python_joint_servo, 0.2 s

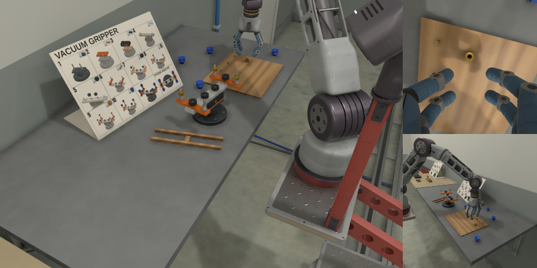R joints 46 38 86 0 56 118, 727 -451 76, 0 1 -100, -96 -26 0, 44, tips 19 -30 146, 18 30 146, -18 30 146, -18 -30 146. Torso joints 379. Base. Camera 270 809 750, 36 -67 -65, -88 -47 0
arm.servo_j([0.807, 0.671, 1.497, 0.006, 0.983, 2.065])
arm.gripper.move(0.044)
arm.move_thumb(0.019, -0.030, 0.146)
arm.move_index(0.018, 0.030, 0.146)
arm.move_middle(-0.018, 0.030, 0.146)
arm.move_ring(-0.018, -0.030, 0.146)
torso.move(0.379)
base.move(0.000, 0.000, 0.000)

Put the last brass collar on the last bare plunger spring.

arm.servo_j([0.816, 0.700, 1.463, 0.003, 0.980, 2.058])
arm.move_thumb(0.019, -0.029, 0.146)
arm.move_index(0.018, 0.031, 0.146)
